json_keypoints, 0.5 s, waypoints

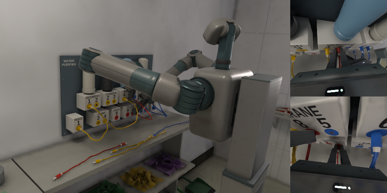R 641 -90 111, 51 27 -82, 2 -95 -31, 14. L 642 -44 221, 50 -36 -79, -2 -91 41, 14. Camera -343 969 590, 63 -74 -25, -75 -66 6
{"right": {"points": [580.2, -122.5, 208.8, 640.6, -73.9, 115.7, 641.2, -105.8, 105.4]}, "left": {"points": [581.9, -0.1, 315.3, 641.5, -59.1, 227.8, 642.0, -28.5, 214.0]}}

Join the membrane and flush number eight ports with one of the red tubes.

{"right": {"points": [573.3, -125.6, 218.3, 632.7, -69.6, 127.1, 633.4, -115.8, 112.1]}, "left": {"points": [573.0, 3.6, 325.1, 632.4, -62.1, 240.6, 633.1, -17.8, 220.6]}}
